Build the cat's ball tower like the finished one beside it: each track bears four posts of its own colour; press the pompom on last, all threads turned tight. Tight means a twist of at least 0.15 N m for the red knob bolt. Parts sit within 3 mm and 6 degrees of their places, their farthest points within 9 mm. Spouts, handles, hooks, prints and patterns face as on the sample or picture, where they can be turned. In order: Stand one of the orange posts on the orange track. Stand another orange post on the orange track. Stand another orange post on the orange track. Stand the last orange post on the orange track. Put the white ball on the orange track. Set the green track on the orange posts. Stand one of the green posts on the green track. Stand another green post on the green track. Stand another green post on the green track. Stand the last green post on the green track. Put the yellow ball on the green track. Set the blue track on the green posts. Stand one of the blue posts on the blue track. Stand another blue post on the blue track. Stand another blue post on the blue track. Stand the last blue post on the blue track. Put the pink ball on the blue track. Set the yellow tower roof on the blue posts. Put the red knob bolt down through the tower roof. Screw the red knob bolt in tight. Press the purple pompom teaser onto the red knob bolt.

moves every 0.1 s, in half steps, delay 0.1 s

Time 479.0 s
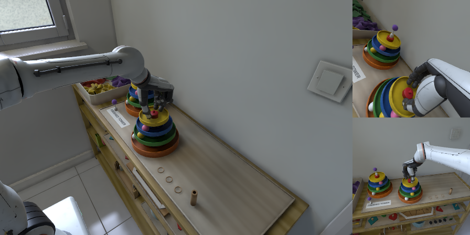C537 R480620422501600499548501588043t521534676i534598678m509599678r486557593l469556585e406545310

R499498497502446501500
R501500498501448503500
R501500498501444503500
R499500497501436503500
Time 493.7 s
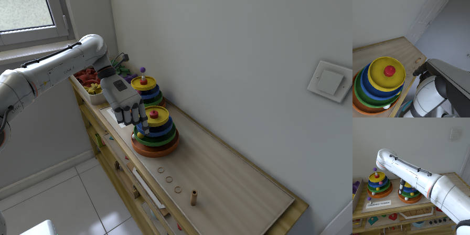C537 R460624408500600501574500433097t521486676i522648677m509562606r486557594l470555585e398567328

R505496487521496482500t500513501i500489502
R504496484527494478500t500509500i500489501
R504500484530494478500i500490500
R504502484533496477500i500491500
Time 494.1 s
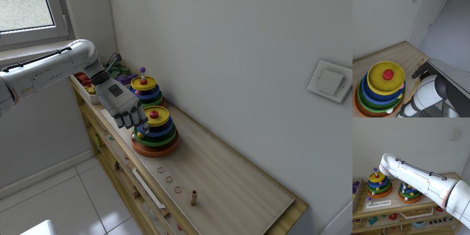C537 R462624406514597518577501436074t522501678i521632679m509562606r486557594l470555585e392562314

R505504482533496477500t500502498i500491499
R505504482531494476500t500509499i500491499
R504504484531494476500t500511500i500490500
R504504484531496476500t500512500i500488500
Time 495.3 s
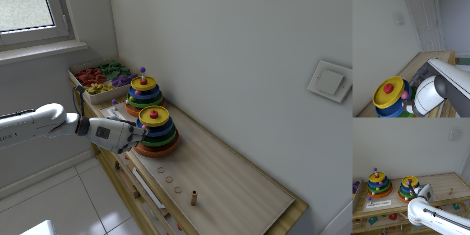C537 R467626402546556569583500445025t522533676i522597678m509562606r486557594l470555585e381561280

Rt500504500i499499500m500499500r500501500l501500500
Rt500503501i499501500m500500501r500500501
Rt500503500l500500501
R503500499t500503499i500496499m500500499r500500499l500500499
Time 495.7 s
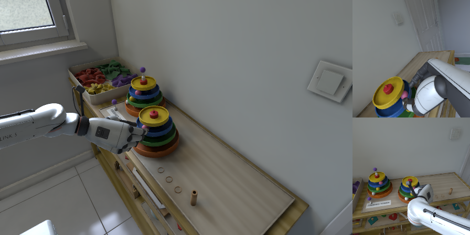C537 R467626402546556569583500444021t522536677i521595678m509562606r486557594l470555585e382561280

Rt500502500i500501500m499500500r499500500l500500499
Ri500501500m499500500l501500500
Rm500500501r500500501l500500501
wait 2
R504500505
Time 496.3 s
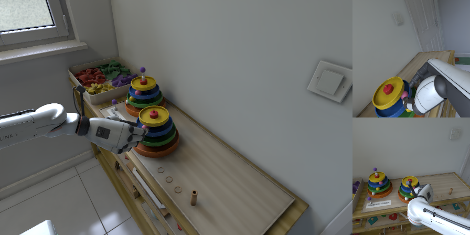C537 R467626402546556569583500444019t522538677i522594678m509562606r486557594l470555585e382561280

R509500509
R510504512
R509506509
R509506509
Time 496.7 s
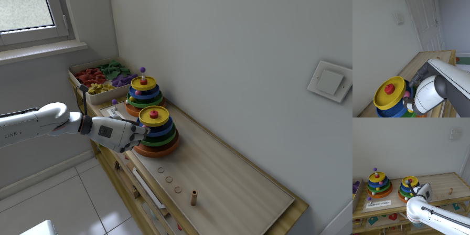C537 R469627404546556569583500444019t522538677i522594678m509562606r486557594l470555585e382561283

R508508511
R507510513
R506510510
R505508507
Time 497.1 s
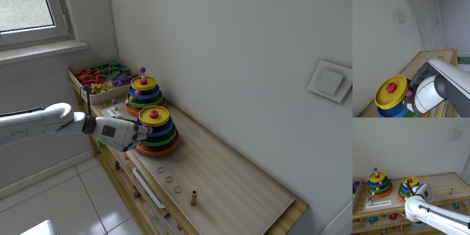C537 R471629407546556569583500444019t522538677i522594678m509562606r486557594l470555585e383560287

R506504506
R504500502
hold
hold
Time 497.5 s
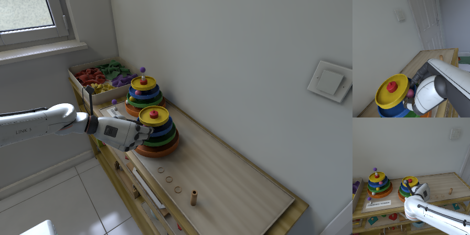C537 R472630408546556569583500444019t522538677i522594678m509562606r486557594l470555585e384560289

Rt500505500i500496500
hold
Rt500505500i500496500
Rt500504500i500496500
Rt500504500i500496500
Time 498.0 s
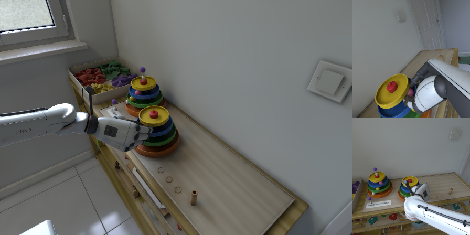C537 R471630408546556569583500444011t522543677i522590678m509562606r486557594l470555585e384560289

Rt500501500i500499500
Rt500504499i500496499m500500498r500500498l501500498
Rt501508498i501492498m500499495r500500496l501500496
Rt501510497i501491497r500500496
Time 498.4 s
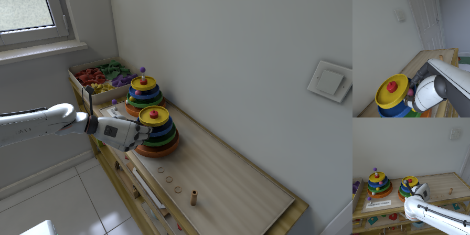C537 R471630408546556569583500444010t521544677i522589678m509562605r486557593l470555584e384560288

Rt501508498i501493498m500500495r500500496l501501496
Rt500506499i500495499m500500495r500500496l501501496
Rt500505499i500496499m500500495r500500496
Rm500500496r500501497l500501497
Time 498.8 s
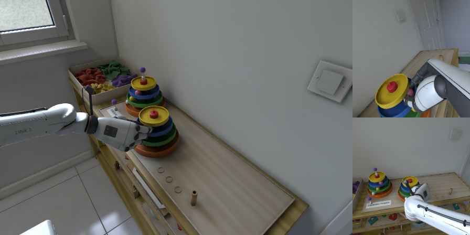C537 R471630408546556569583500444009t521544677i522589678m509561597r486557586l470557578e384560288

Rm500501497
Rm500501499r499502499
R504500497500496500500
R507500495500490500500
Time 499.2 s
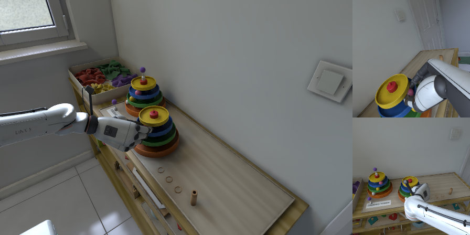C537 R471630408546556569583500444010t521544677i522589678m509562595r486558585l470558576e384560288

R509498491500488500500
R509498491500486500500
R510500494500486500500
R510500494500486500500t501506499
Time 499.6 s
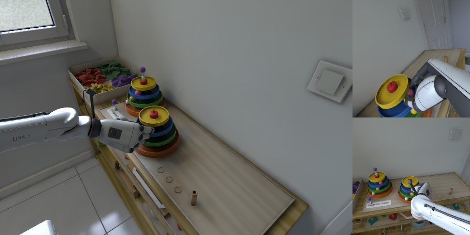C537 R473630407538556574589500454010t521544677i522589678m509562595r486559585l470558576e381561284

R506498494500490500500r500501499
R503498495
hold
hold
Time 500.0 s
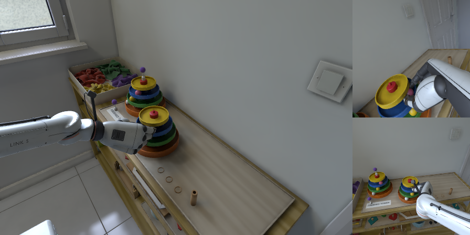C537 R474630407535556575591500458010t522544677i522589678m509562595r486559584l470557576e380561282

R497500501
R495500502
hold
hold
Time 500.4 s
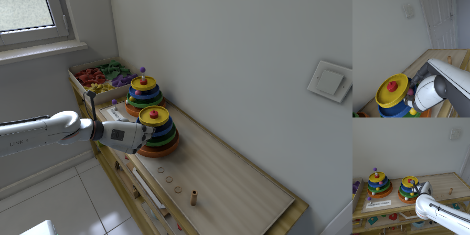C537 R473630407535556575591500458010t522545677i522589678m509562595r486559584l470557576e380561282

hold
Rt500504499m500500501r500500501l500500501
hold
Rm500500501
Rr500500501l501500501
hold
Ri501496499m500500501
Rt500503499i500497499
Rt500501500i500499500
Rt500499500i499500500m500500499
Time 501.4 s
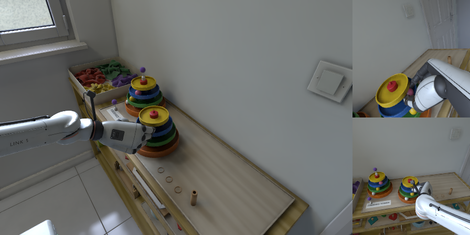C537 R473630407535556575591500458010t522544677i522589678m510562596r486559586l470557578e380561282

Rt500499500i500501500
Rt500498500i500502500
Rt500497500i500503500
Rt500495500i500504500m500500502r500500501l500500501
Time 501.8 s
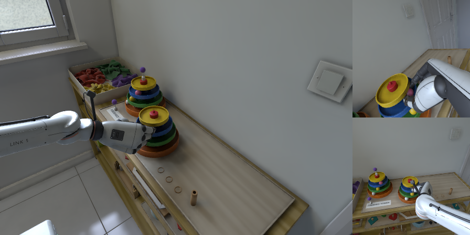C537 R473630407535556575591500458012t522543677i522591678m510562595r486559586l470557578e380561282

Rm500500503r500498504l500498503
Rr500498505l501498504
Rm499500503r500498504l501498504
Rm499500503r500500503l501500503
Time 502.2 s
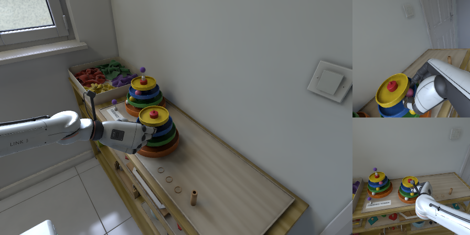C537 R473630407535556575591500458019t522538677i522595678m510562598r486557590l470555581e380561282

Rm500500503r500500503l500500502
Rt499500500i499499500m500500503
Rt499500499m500500503l500500501
Rm500500503
Rm500500503
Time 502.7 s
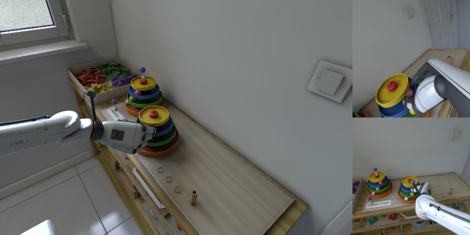C537 R473630407535556575591500458018t522538676i521595678m509561603r486557594l470555584e380561282

hold
hold
R498496495
R498494492
R495492488t499499501
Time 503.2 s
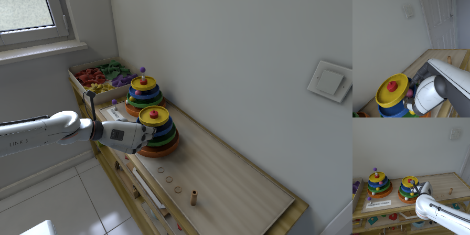C537 R473630407535556575591500458018t521538676i521595678m509561605r486557594l470555584e380561282

R494490486t500500501
R493486483
R493484480
R493486483
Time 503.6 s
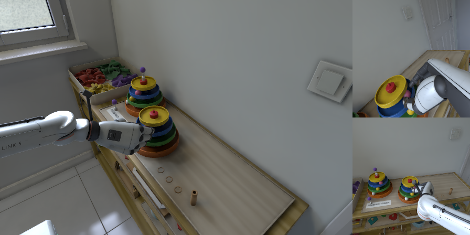C537 R471627403535556575591500458018t521538677i521595678m509561605r486557594l470555584e378562277

R495490488
R497496494
hold
hold
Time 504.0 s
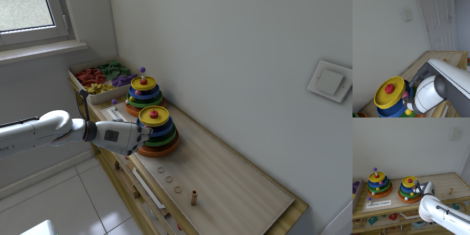C537 R470626401535556575591500458018t521538677i521595678m509561605r486557594l470555584e377562275

hold
R503502504500504500500
R502504508500508500500
R503506511500508500500
R505506512
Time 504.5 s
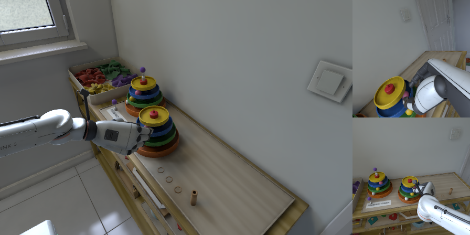C537 R471626402537556574589500455018t521538677i521595678m509561605r486557594l470555584e378562277

R505508512
R506510510
R508510511
R508508511
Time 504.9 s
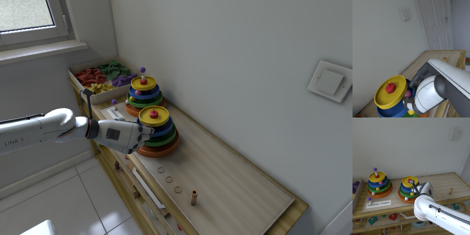C537 R472629405538556573589500454018t521538677i521595678m509561605r486557594l470555584e381561282

R506506510
R503504506
hold
R500500500
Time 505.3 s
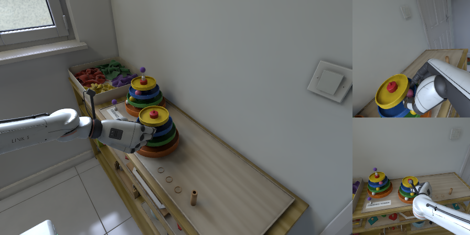C537 R473630407538556573589500454018t521538677i521595678m509561605r486557594l470555584e381560284

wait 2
Rt500504500i500496500
Rt500506500i500494500
Rt500506500i500494500
Rt500506500i501493500
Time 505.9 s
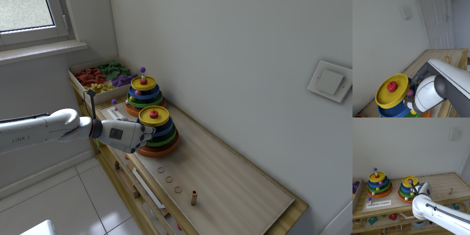C537 R473630408538556573589500454013t521542677i521591678m509561605r486557594l470555584e381560284

Rt500502499i500497499
Rt500505498i501494498m500500498r500500498l501501499
Rt501509497i501491497m500499495r500500496l501501496
Rt501511497i501490497r500500496
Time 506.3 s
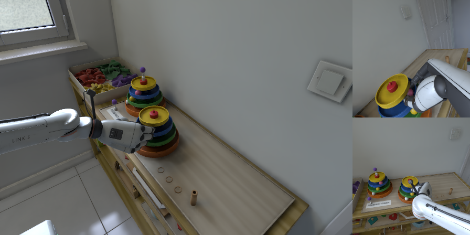C537 R473630408538556573589500454010t521543677i522588678m509562604r486557593l470556584e381560284

Rt501511497m500500495r500500496l501501496
Rm500500495r500500496l501501497
Rm500500496r500500496l500501497
Rm500500496r499501496l500500497
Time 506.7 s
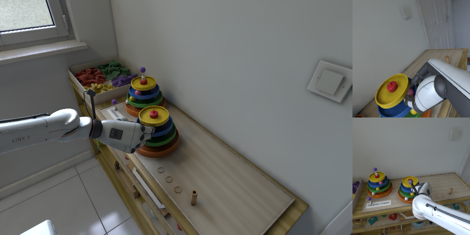C537 R473630408538556573589500454009t521544676i522588678m510561597r486557587l470557578e381560284

Rm500500496r499501496l500501497
Rm500500496r500501496l500501497
R500498496500498500500m500501496r500501497l500501497
R501498494500496500500
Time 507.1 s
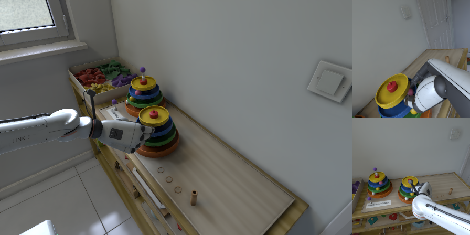C537 R473630408538556573589500454009t521544676i522588678m510561592r486558582l469558574e381561284

Rm499502498r499502498l500501498
R502500496502498501500
hold
R502498496500498500500m500501499r500502499
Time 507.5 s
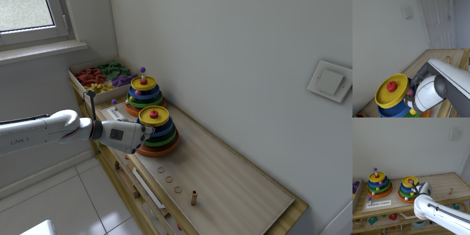C537 R473630407536556575590501456010t521544676i522588678m509564590r486560580l469559572e381561283

R501498498
hold
Rt501509498i501491498
Rt501507498i501493498
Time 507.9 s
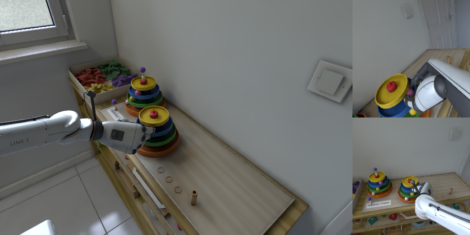C537 R473630407536556575590500457011t521544676i522588678m509564589r486561579l469559572e380561283

Rt501506499i501494499m500499501r500500501l501500501
Rt501505499i501495499m500499503r500499502l501499502
Rt501504499m500499504r500499503l501499503
Ri500496498m500499504r500499503l501499503
Ri500496499m500499504r500499503l501499503
Rt500503499i500497499m500500502
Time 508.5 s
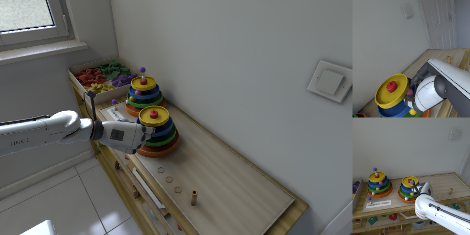C537 R473630407536556575590500457010t522544676i522589678m509562593r486560583l470558575e380561283

Rt500501500i500499500m500501499r500500499l500500499
Rt500499500i501500500m500501498r500501498
Rt500498500i500501500l500501498
Rt500498500i500502500m500500499
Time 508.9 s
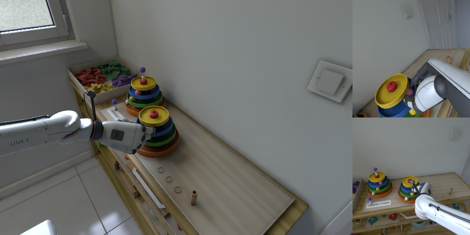C537 R473630407536556575590500457012t521543677i522590678m509563593r486560583l469558575e380561283

Rt500498500i499502500
Rt500496500i499505500m500499502r500499501l500499502
Rt500496500m500500503r500498506l501498505
Ri500502500m500500503r500498507l500499505
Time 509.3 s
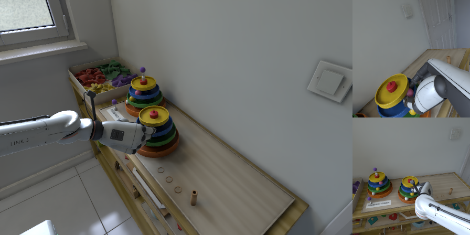C537 R473630407536556575590500457016t521540677i522593678m509563593r486560583l469558575e380561283

Rm500497506r500499506l500500504
Rt500499500m500497507r500499504l500500502
Rr499500503l501500502
Rm499500503r499500503l500500502
